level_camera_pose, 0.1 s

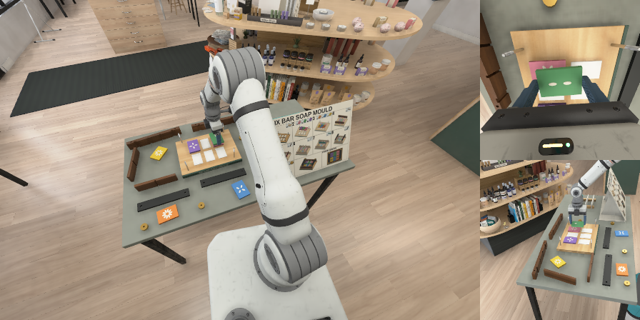R -120 658 640, 0 100 0, 38 0 -92, 80. Base. Camera 1563, 0 80 60, 100 0 0
R470665410500600500538500408080 B500500500

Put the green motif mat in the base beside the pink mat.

R458667410499600500536500407070
